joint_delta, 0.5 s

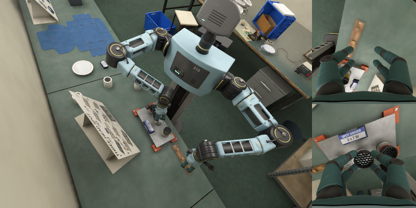R joints 92 18 -106 122 -97 77 54, 298 -4 124, 1 -1 -100, -64 -77 0, 28, tips 19 -22 130, 19 22 131, -19 22 131, -19 -22 131. L joints 93 70 -101 117 -94 82 47, 419 287 152, 0 0 -100, 100 1 0, 46, tips 19 31 131, 19 -31 131, -19 -32 131, -19 31 131. Torso joints 731. Base. Camera 741 118 944, -51 -18 -84, -59 78 19

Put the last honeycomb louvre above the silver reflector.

R484443502465492492497485t500509498i500484494m500484494r500516494 L499500500500500499500501t501500500i500500500m500500500r500500500 B500500500
